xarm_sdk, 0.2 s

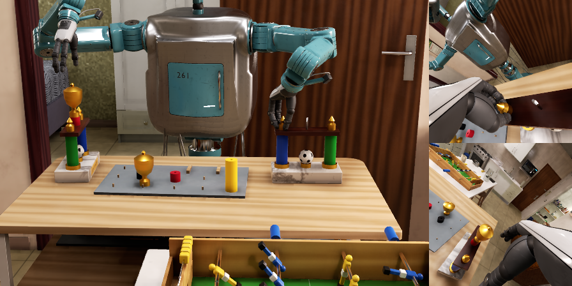R 462 -329 317, 0 0 -100, 100 0 0, 96, tips 15 -12 123, 21 106 124, 4 106 125. L 502 333 164, 0 0 -100, 74 68 0, 13, tips 17 -33 123, 23 -65 125, 6 -58 124. Base. Camera 2275 473 617, -94 -18 -27, -19 98 -1
right.set_servo_cartesian([462.2, -328.8, 316.6, 180.0, 0.0, 90.0])
right.set_gripper_position(850)
right.move_thumb(15.0, -12.0, 123.1)
right.move_index(21.2, 105.6, 124.3)
right.move_middle(4.0, 106.3, 125.3)
left.set_servo_cartesian([502.5, 332.8, 164.2, -179.9, 0.1, 132.6])
left.set_gripper_position(117)
left.move_thumb(17.0, -33.3, 123.2)
left.move_index(22.9, -65.2, 124.9)
left.move_middle(5.6, -57.9, 124.4)
base.move(0.0, 0.0, 0.0)

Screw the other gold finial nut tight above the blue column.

right.set_servo_cartesian([462.1, -328.7, 316.7, 180.0, 0.0, 90.0])
left.set_servo_cartesian([502.7, 333.9, 164.1, -180.0, -0.1, 128.1])
left.set_gripper_position(4)
left.move_thumb(14.5, -61.2, 110.3)
left.move_index(21.2, -49.1, 119.5)
left.move_middle(4.9, -44.2, 117.4)
